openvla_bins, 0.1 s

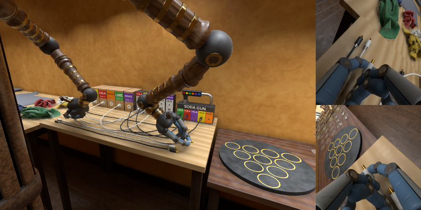R 140 175 755, 72 68 -15, -55 69 47, 0, tips 0 21 148, 13 -1 177, 0 -25 106, -17 0 180. L -593 75 1080, -70 47 54, -53 -85 5, 0, tips 0 -20 147, 14 0 178, 0 24 106, -15 0 178. Base. Camera 429, 1 -96 -29

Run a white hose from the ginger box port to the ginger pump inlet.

124 118 116 131 124 134 0 128 128 128 128 128 128 128 128 128 128 128 128 124 118 114 124 124 121 0 128 128 128 128 128 128 128 128 128 128 128 128 128 128 128
